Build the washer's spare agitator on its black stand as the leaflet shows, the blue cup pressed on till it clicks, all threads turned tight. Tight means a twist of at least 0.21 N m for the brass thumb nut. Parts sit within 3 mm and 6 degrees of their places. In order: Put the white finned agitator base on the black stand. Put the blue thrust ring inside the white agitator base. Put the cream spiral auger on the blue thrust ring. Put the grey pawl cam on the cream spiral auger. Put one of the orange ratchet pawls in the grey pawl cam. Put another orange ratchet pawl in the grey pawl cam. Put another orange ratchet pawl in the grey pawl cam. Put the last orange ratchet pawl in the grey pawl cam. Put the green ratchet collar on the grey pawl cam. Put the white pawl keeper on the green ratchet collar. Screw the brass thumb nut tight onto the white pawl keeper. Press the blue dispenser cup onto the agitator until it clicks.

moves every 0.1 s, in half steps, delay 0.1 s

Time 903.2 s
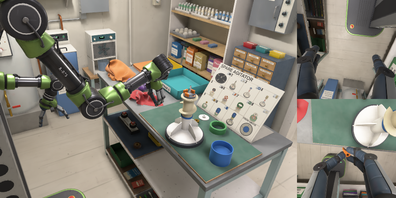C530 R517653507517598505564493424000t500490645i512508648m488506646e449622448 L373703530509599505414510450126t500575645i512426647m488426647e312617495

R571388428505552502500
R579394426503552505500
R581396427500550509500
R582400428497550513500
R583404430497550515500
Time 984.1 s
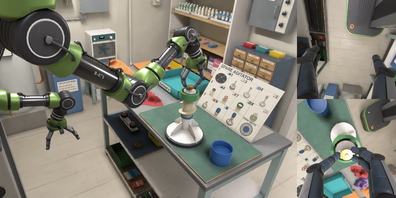C530 R553624495493600497406492467023t500479644i512519646m488517646e487601432 L399703485509599505414510450126t500575645i512426647m488426647e339617450

R500498496502520499500t500507498i500494498m500494498
R500498496500586500500t500506499
R500498496500630500500
R499498494500650500500i500495499
R499498494499654498500m500494498
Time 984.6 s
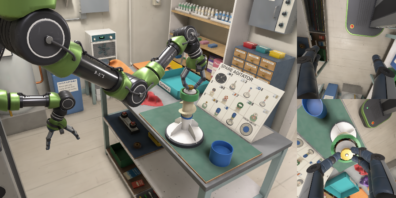C530 R554624495492600501402492516022t500479645i512518646m488517646e487598436 L399703485509599505414510450126t500575645i512426647m488426647e339617450

R499498494499648498500t500505499i500496500m500495499
R499496494498610496500t500502500i500499500m500499500
R498496496498556496500t500499500i500501500m500501500
R499498498499478498500t500498500i500502500m500501500
R500498500500414500500
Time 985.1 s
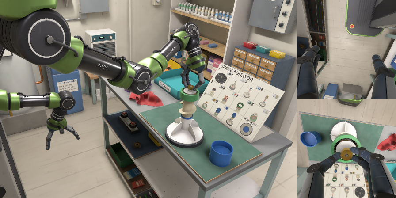C530 R554624494495600505430493571024t500477645i512518646m488518646e490591440 L399703485509599505414510450126t500575645i512426647m488426647e339617450

R500498500498372501500
R500498500500352500500t500499500i500498500m500499500
R500498500499346498500t500503500i500498500m500498500
R502498499501352497500t500506499i500496499m500495499
R502498499503390496500t500508498i500494498m500494498
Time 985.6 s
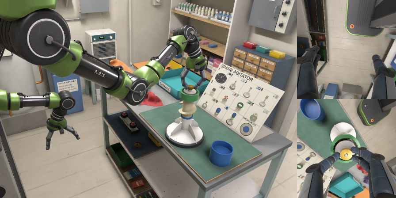C530 R553624495492600499401492493024t500477645i512519646m488517646e487598435 L399703485509599505414510450126t500575645i512426647m488426647e339617450

R501498497504444498500
R502498495502522499500t500507498i500492498m500494498
R502498495500586500500
R501498493500630500500
R501498493499648498500t500505499i500493498m500495499
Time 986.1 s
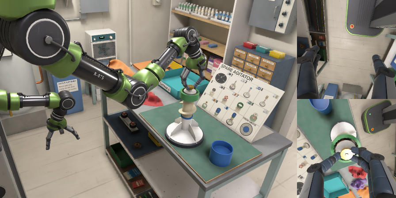C530 R553624495492600499401492485021t500479645i512518646m488516646e487601433 L399703485509599505414510450126t500575645i512426647m488426647e339617450

R499498494499656498500
R498498492499650498500t500506498i500492498
R498498492498610496500t500507498i500493498
Rm500495498
Rt500506498m500496498
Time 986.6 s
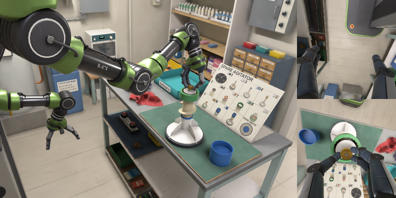C530 R554624494495600506431493572021t500479645i512518646m488515646e490591440 L399703485509599505414510450126t500575645i512426647m488426647e339617450

Rt500507498m500495498
R498498496
hold
R498498496501500502500t500503499i500496499m500497499
Rt500499500i500499500m500500501
R498498496501474502500t500498500i500502500m500502500
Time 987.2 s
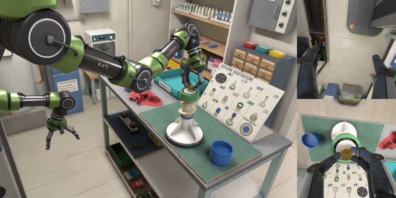C530 R554624494496600505435493576021t500479645i512518646m488516646e491589441 L399703485509599505414510450126t500575645i512426647m488426647e339617450

R499498498500428500500t500498500i500503500m500503500
R499500498500384500500
R500498500502358499500t500499500
R500498500502348499500t500504500i500496500m500499500
R501498502501344497500
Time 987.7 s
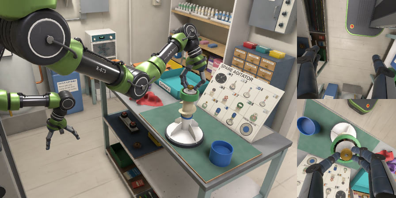C530 R553624494492600502407492535026t500476645i512521647m488519646e488595437 L399703485509599505414510450126t500575645i512426647m488426647e339617450

R503498501503370496500t500502500i500498500
R502496499503414496500t500504499i500497499m500497499
R501496497504482498500t500506497i500494497m500495498
R500498496502556499500
R500498496500610500500t500506498i500493498m500494498
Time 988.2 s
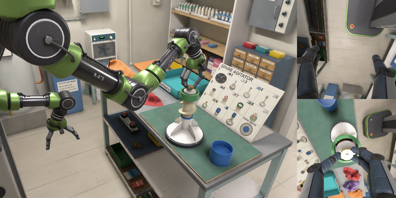C530 R553624495493600497408493461022t500479645i512519647m488517646e487602431 L399703485509599505414510450126t500575645i512426647m488426647e339617450

R500496496500642500500t500503500i500495499m500495499
R499496494499652498500i500496499
R497496495499656498500t500505499i500495499m500495499
R499496494498632496500t500503499i500498499m500498499
R500496496496586497500t500501500i500501500m500501500
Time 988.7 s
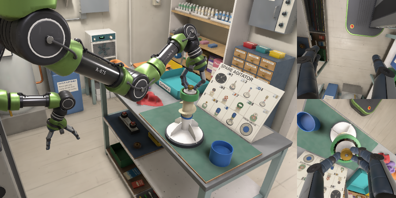C530 R553624494493600505417492556021t500479645i512517646m488516646e489592439 L399703485509599505414510450126t500575645i512426647m488426647e339617450

R498498496497518499500t500499500i500502500m500502500
R499498498500444500500t500498500i500502500m500502500
R500498500500390500500
R500498500500360500500
R500498500499348498500t500501500i500499500m500499500
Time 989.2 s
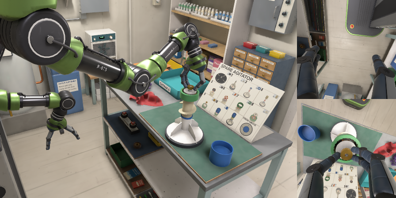C530 R554624494493600503411492545026t500477645i512520646m488519646e488595437 L399703485509599505414510450126t500575645i512426647m488426647e339617450

R500498500501344497500t500505499i500496499m500497499
R502498499503370496500t500508498i500494498m500494498
R502498499503414496500t500508498i500494498
R501498497502482499500i500494498m500494498
R500496496500556500500
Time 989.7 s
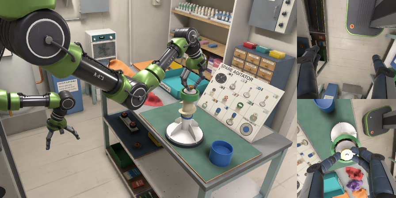C530 R553624495494600497408493461022t500479645i512519646m488518646e487602431 L399703485509599505414510450126t500575645i512426647m488426647e339617450

R500498496500610500500
R500498496500642500500
R498498496499652498500
R497496495499656498500
R497496495498632496500t500503499i500498499m500497499
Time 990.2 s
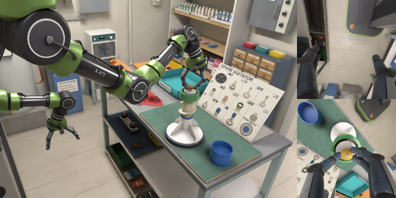C530 R554624494492600502404492527021t500480645i512518646m488517646e488597436 L399703485509599505414510450126t500575645i512426647m488426647e339617450

R497496495498586496500t500501500i500501500m500501500
R498496496497518499500t500499500i500502500m500502500
R499498498498444501500t500498500m500502500
R500498500500390500500
R500500500500360500500
